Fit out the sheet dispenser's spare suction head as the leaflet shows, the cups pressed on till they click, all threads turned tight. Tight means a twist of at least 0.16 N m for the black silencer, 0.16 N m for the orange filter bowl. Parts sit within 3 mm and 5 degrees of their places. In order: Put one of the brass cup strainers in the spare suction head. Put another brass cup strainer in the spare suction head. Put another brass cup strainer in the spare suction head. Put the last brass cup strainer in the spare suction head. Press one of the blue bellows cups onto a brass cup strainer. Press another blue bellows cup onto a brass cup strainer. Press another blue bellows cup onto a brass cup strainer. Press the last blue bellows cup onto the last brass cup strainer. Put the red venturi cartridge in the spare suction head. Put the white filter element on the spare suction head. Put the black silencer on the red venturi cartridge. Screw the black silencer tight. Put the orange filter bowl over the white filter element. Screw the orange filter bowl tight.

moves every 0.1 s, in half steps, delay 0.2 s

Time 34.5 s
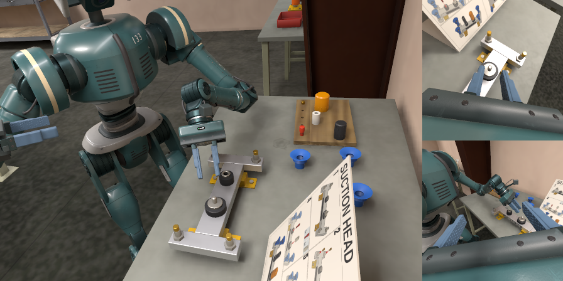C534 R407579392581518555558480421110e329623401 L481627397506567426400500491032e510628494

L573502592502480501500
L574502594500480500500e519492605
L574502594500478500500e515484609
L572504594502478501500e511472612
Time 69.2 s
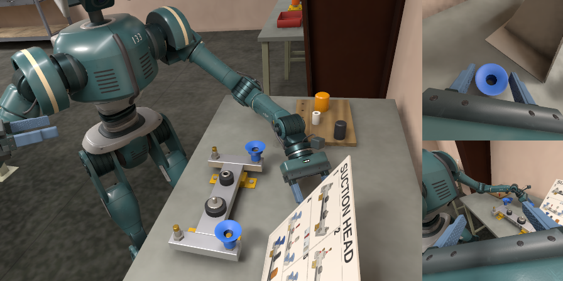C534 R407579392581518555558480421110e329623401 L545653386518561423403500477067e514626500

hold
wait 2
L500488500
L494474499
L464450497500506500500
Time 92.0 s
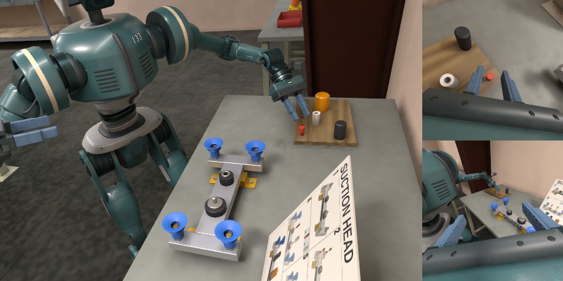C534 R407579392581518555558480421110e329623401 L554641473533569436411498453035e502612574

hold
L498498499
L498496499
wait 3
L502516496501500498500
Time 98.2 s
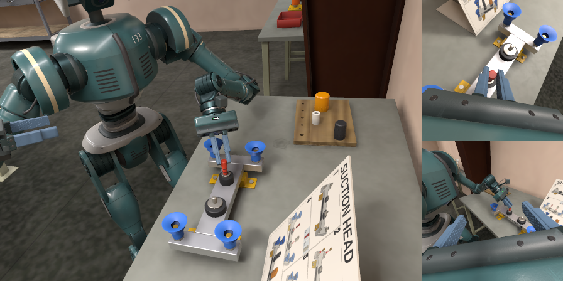C534 R407579392581518555558480421110e329623401 L490632414509570429401500487016e513630512

L500500500500500500500
L499502502
L500512500
L500524500
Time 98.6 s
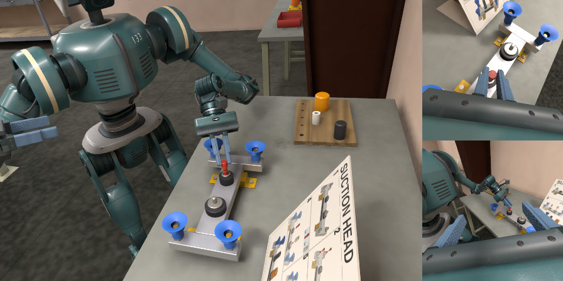C534 R407579392581518555558480421110e329623401 L491632414509570429401500487016e513630512

L500528500
L500522500500500500515
L500512500
hold
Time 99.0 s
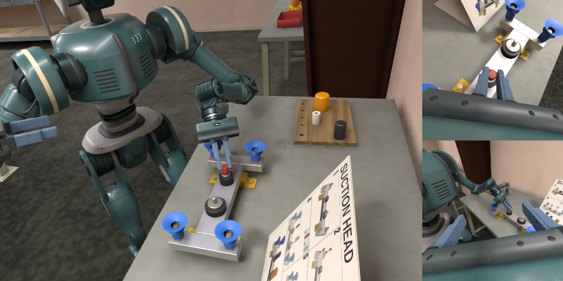C534 R407579392581518555558480421110e329623401 L491636414509570429401500487016e512632515

hold
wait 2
L500492500
L500484500
L500476500
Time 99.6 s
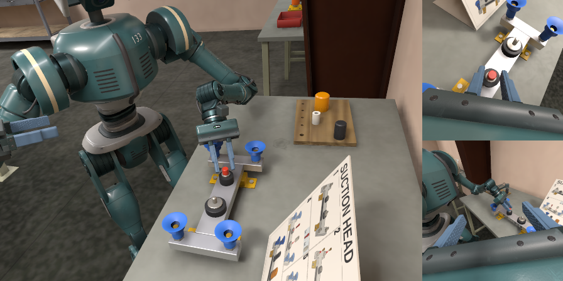C534 R407579392581518555558480421110e329623401 L491638414509570429401500487031e512632515

L505470504500498500513
L534468531500492500500
L567470561498484499500
L583476579498478499500
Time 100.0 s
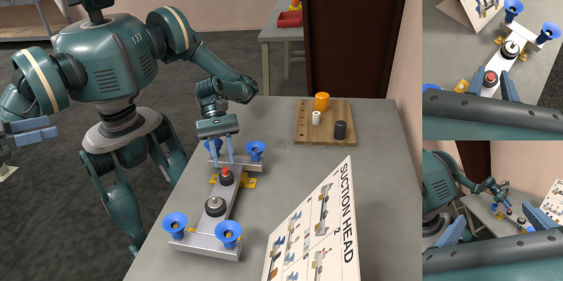C534 R407579392581518555558480421110e329623401 L491633414510570429401500486032e513631514

L585480580498478499500
L586484578500478500500
L587488580500478500500
L587492580498478499500
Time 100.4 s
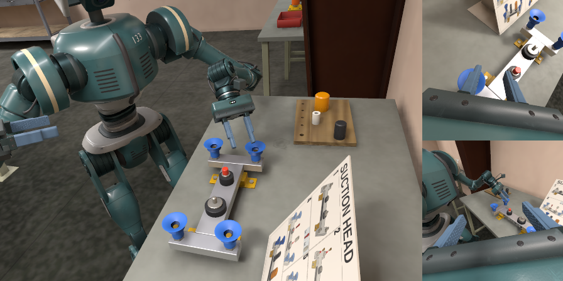C534 R407579392581518555558480421110e329623401 L505628427518569430403500475044e518625530

L589498581498478499500
L585502580498478499500
L581506578498480499500e483418593
L576508571500482500500e471456570
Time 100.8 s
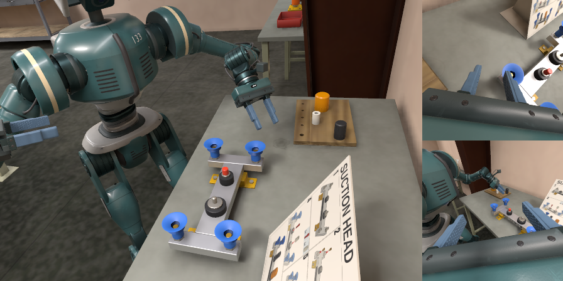C534 R407579392581518555558480421110e329623401 L523626444530568433408500460044e519612553

L571512567500482500500e460498550
L573518568498480499500
L578522574498480499500
L581526578500478500500
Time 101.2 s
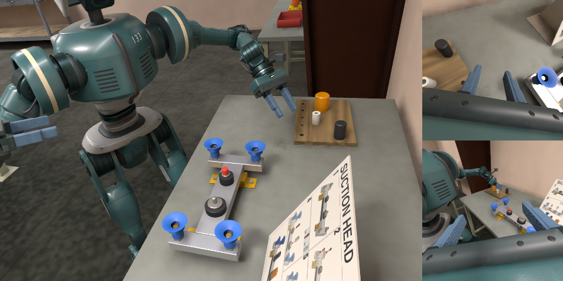C534 R407579392581518555558480421110e329623401 L542628462540568438416500446044e513602569

L579532577501478498500
L571532567501480498500e465522515
L558530557498484499500e475512511
L543522541498488499500
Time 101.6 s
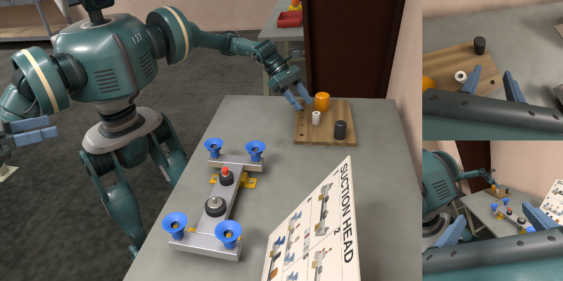C534 R407579392581518555558480421110e329623401 L559634478549567445426500433044e502609576

L529516528500492500500
L516508514
L506504505
L502500501500498500500
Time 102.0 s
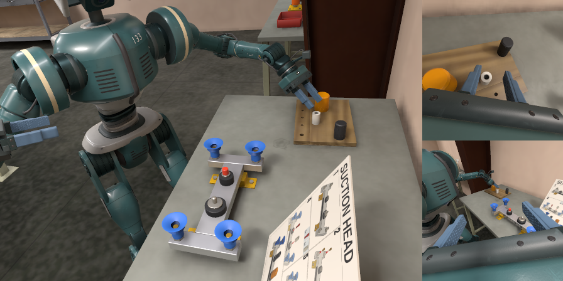C534 R407579392581518555558480421110e329623401 L569639488554567449432500427044e498611577

hold
L498500499
L500510500
L503528499501500498500
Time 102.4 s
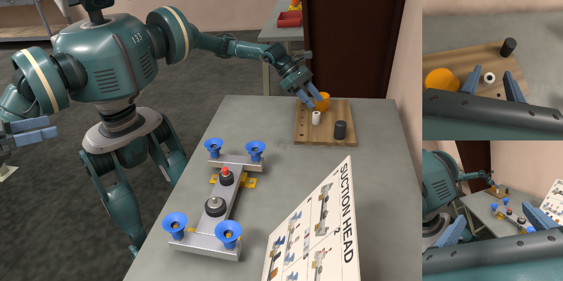C534 R407579392581518555558480421110e329623401 L570639488555567450433500426044e498611577

L503540497
L503542497
L503536497
L501526498
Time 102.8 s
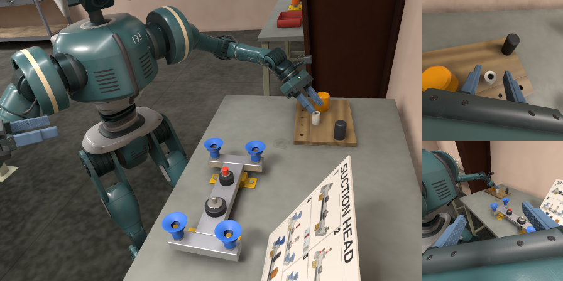C534 R407579392581518555558480421110e329623401 L570643488555567450433500426044e498613576

L500514500
L500506500
L500502500
hold
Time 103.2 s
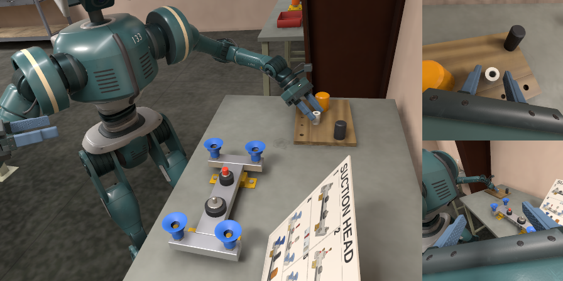C534 R407579392581518555558480421110e329623401 L571650488555567450433500426044e497615576

L500500500502500501475
hold
L500500500500500500500
hold
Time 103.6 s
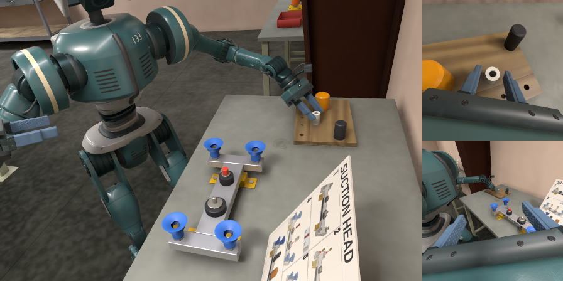C534 R407579392581518555558480421110e329623401 L571650488555567450433501426043e497615575

hold
hold
L500500500500500500493
L500500500500500500504
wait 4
L500488500
L495474496e507486503
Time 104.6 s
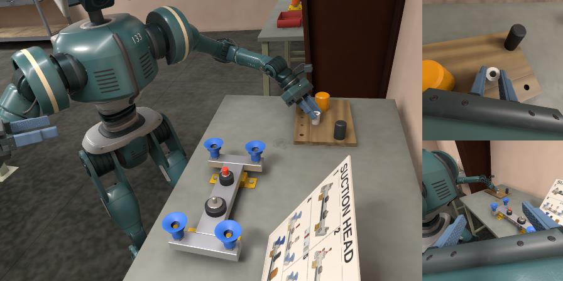C534 R407579392581518555558480421110e329623401 L571650488555567450433501426024e497615575

L470458469500508500500
L443448442500516500500
L431442428500520500500
L428444426500522500500e540472485
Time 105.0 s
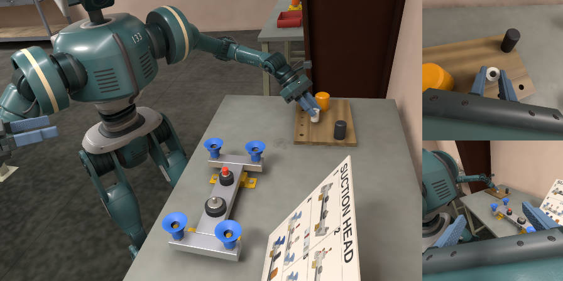C534 R407579392581518555558480421110e329623401 L568645485554567449431500428024e499613576

L426448425500522500500e549466478
L424452425499520502500
L425458423499520502500
L423464422500520500500e547500444
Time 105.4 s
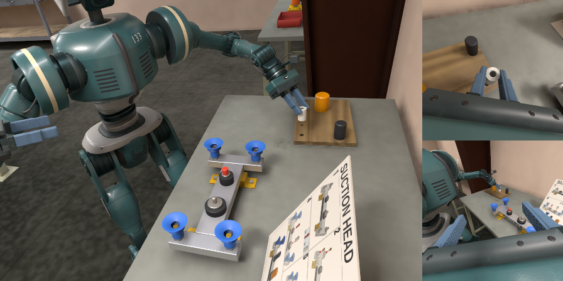C534 R407579392581518555558480421110e329623401 L553633469546567441421501439024e507608572

L423474422500520500500e533536427
L420480418499522502500
L417482415500522500500
L417486417500522500500
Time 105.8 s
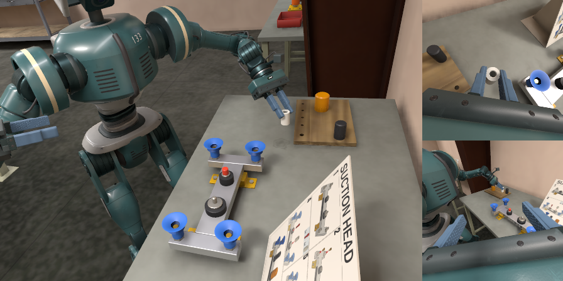C534 R407579392581518555558480421110e329623401 L536626453537567435413500451024e517609560

L415488416500522500500
L417494417500522500500
L417498417500520500500
L418504418499520502500
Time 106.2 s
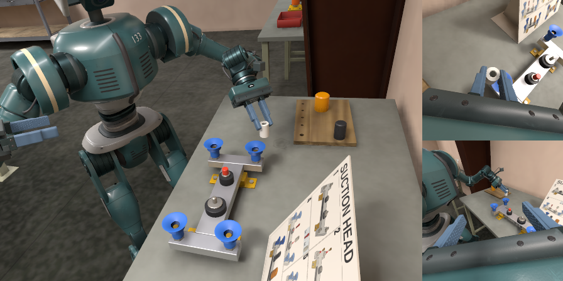C534 R407579392581518555558480421110e329623401 L520622437527567431407500464024e520620537

L418510419499520502500
L418516419500520500500
L421520423500520500500
L427522428500520500500
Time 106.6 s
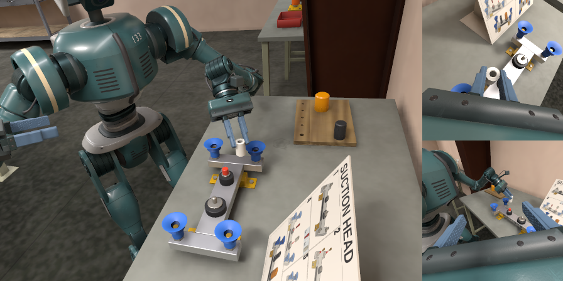C534 R407579392581518555558480421110e329623401 L500623417514567427402500480024e517626515

L449516449500514500500
L466510467499508502500
L484506486497504501500
L495502496
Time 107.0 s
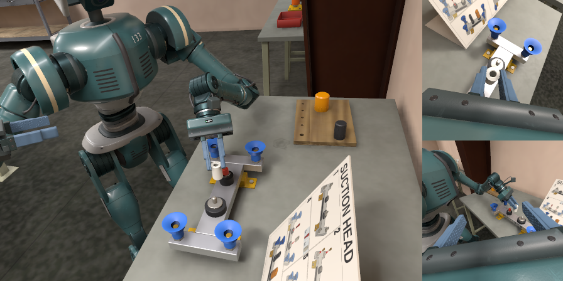C534 R407579392581518555558480421110e329623401 L485627402505567426400500494024e511628500

hold
hold
hold
hold
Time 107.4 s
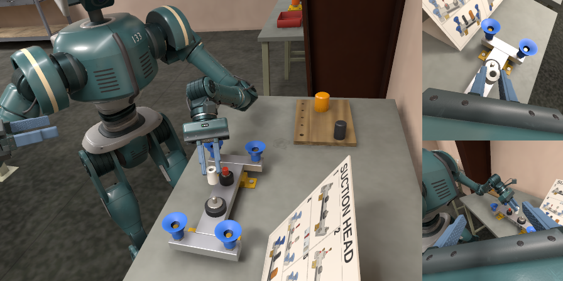C534 R407579392581518555558480421110e329623401 L483627400503567425400500495024e510629498

L502500501
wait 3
L500502476
L498504451
L498504446
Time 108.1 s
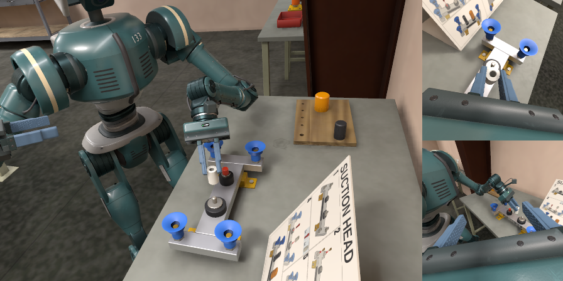C534 R407579392581518555558480421110e329623401 L483627400503567426400500495024e510629499

L499502462
L500506480
L500510491
L499512497
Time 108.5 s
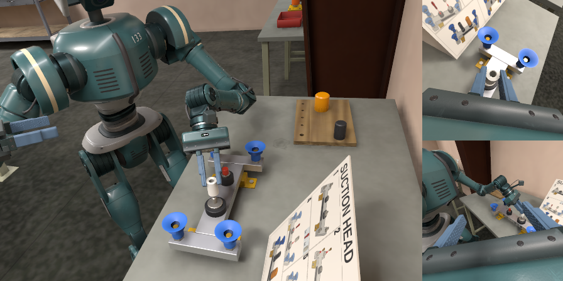C534 R407579392581518555558480421110e329623401 L483628390503567426400500495024e508627491

L500514500
L500510500
L500504500
L500502500
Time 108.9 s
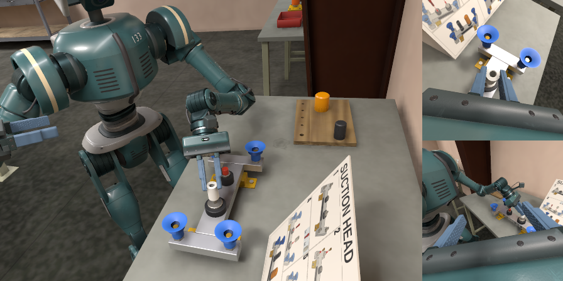C534 R407579392581518555558480421110e329623401 L483630389503567426400500495024e507628491

hold
L500504500
L500512500
L500522500502500501515
L500516500
hold
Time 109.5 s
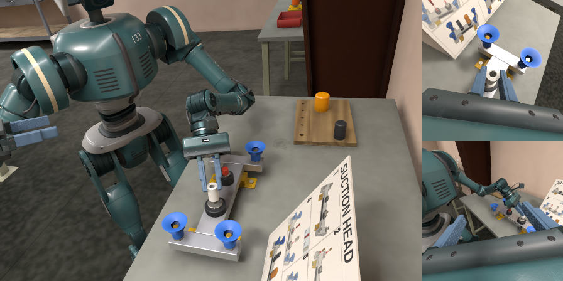C534 R407579392581518555558480421110e329623401 L483632389503567425400500495024e507629492

hold
hold
hold
L500494500
L500484500
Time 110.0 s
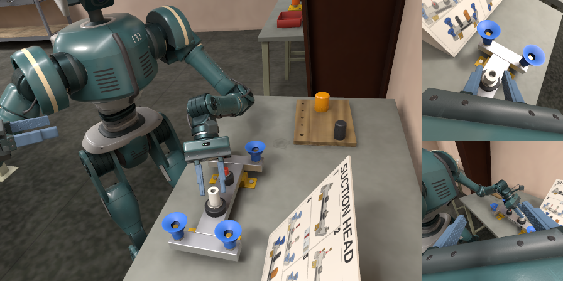C534 R407579392581518555558480421110e329623401 L483634389503567426400500495039e507629493

L500472500
L506466505502498501512
L538468528509490504500
L574476555516482509500
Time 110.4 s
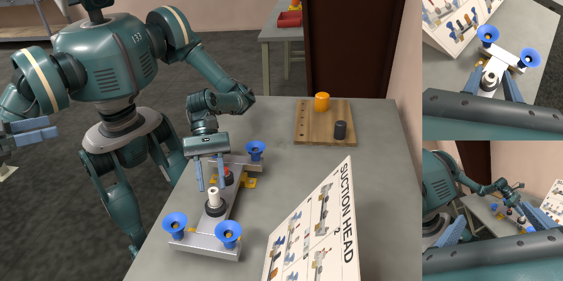C534 R407579392581518555558480421110e329623401 L483630389503567426400499495039e507628491

L592480568519478511500
L594484570519478511500
L592486569519478511500
L594490570522478510500
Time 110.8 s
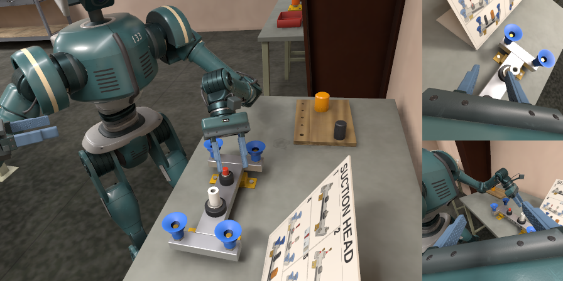C534 R407579392581518555558480421110e329623401 L498625401508575435402495482051e514624496

L595496571522478510500
L595504571521478512500e523482541
L594508570521478512500e520486539
L591512571521478512500e518484539
